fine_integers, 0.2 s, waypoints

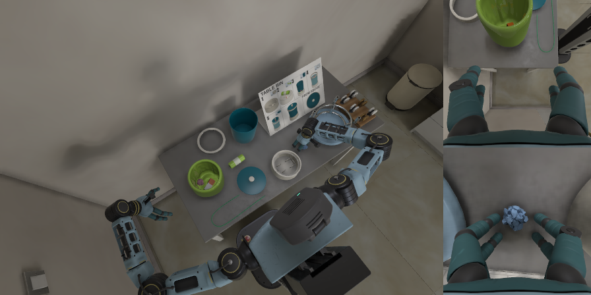R 388 -417 17, 0 0 -100, -18 98 0, 52, tips 19 -34 131, 19 34 131, -19 34 131, -19 -34 131. L 443 390 266, 0 -50 -87, -100 0 0, 112, tips 19 66 131, 19 -66 131, -19 -66 131, -19 66 131. Base. Camera 91 176 1313, 38 -14 -91, -52 -85 -9
38765,-41706,1721,2825,-31261,4,5197,1858,-3393,13109,1857,3424,13095,-1857,3383,13105,-1857,-3406,13104,44298,39031,26622,19280,-19244,5138,11170,1857,6607,13106,1857,-6603,13107,-1857,-6601,13108,-1857,6608,13105,0,0,0

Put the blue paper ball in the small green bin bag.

38792,-41671,1710,2691,-31288,-69,5024,1858,-3148,13098,1857,3199,13097,-1857,3155,13107,-1857,-3179,13106,44298,39093,26608,19250,-19212,5170,11170,1857,6610,13104,1857,-6607,13104,-1857,-6608,13104,-1857,6613,13102,-16,-80,-5
